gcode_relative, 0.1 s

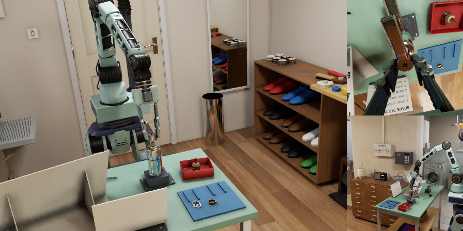R 535 47 221, 29 -1 -96, 3 100 0, 33. Base. Camera 1865 -289 838, -88 29 -37, 34 94 -8

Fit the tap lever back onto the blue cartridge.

G91 G1 X0.2 Y-0.4 Z-3.0 A0.0 B-0.3 C-0.2 S20.1
